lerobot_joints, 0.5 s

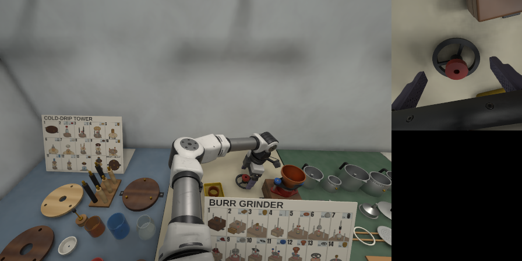R joints -14 88 104 78 94 85 24, 786 -202 825, 1 18 -98, -100 -2 -2, 104. Torso joints 677. Base. Camera 257 6 1483, 80 5 -60, 6 -100 0
{"j1.pos": -14.1, "j2.pos": 87.8, "j3.pos": 104.4, "j4.pos": 77.7, "j5.pos": 94.5, "j6.pos": 84.6, "j7.pos": 23.9, "grip.pos": 94, "t1.pos": 677.1, "forward.pos": 0.0, "left.pos": 0.0, "turn_left.pos": 0.0}

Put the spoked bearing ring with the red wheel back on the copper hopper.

{"j1.pos": -20.1, "j2.pos": 83.7, "j3.pos": 102.9, "j4.pos": 80.4, "j5.pos": 94.9, "j6.pos": 76.3, "j7.pos": 26.8, "grip.pos": 94, "t1.pos": 677.1, "forward.pos": -0.1, "left.pos": -0.1, "turn_left.pos": 0.0}
